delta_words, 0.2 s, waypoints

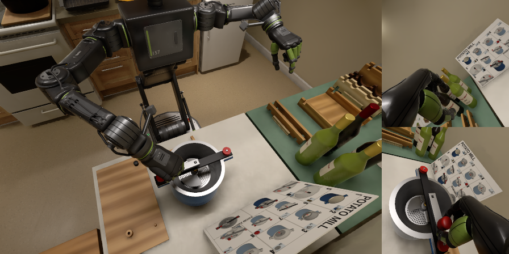R -59 562 232, -1 100 5, 94 2 -35, 12, tips 16 27 124, 15 63 125, 7 45 63, -10 43 56, -22 42 50. L 337 420 561, 28 89 -37, -34 45 83, 31, tips 15 -15 124, 16 -78 126, 6 -43 74, -10 -40 66, -21 -39 60. Base. Camera 759, 0 81 58, 100 0 0

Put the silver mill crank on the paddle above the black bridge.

R left 1 down 3 tipaway 0 close 12t502515496i502485496m500500500r500500500l501499501 L right 0 tipaway 0 open 1t500499500i500500500m500500500r500500500l500500500 B500500500
